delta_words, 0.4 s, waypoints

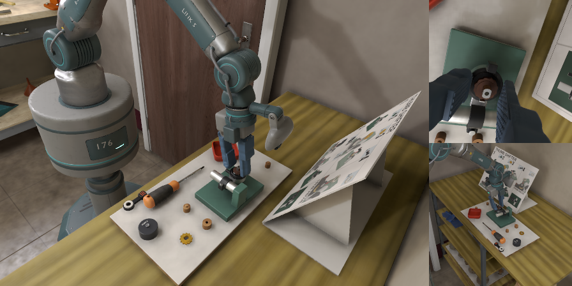R 98 492 518, 15 98 -14, 73 -20 -66, 33. Base. Camera 585, 3 62 78, 100 -5 0

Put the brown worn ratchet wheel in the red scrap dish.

R left 2 down 8 away 1 B500500500
